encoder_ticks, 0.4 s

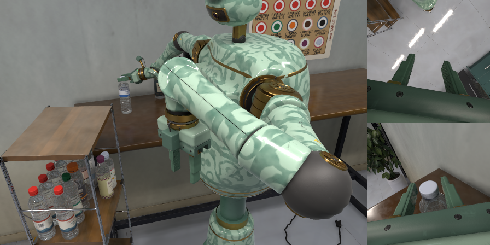R joints 1 91 -60 56 -74 -43 38, 322 -843 1262, 84 -49 -24, -50 -86 1, 45. L joints 103 75 -76 140 -115 132 -132, 252 289 1429, -1 1 -100, -47 88 1, 50. Torso joints 644. Base. Camera 379 815 1839, -21 -86 -47, -97 25 -3
2054,3080,1362,2687,1204,1558,2484,45,3219,2896,1184,3639,738,3549,552,50,644,0,0,2048

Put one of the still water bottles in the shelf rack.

2055,3079,1363,2684,1200,1560,2487,20,3219,2896,1184,3639,738,3549,552,50,644,0,0,2048
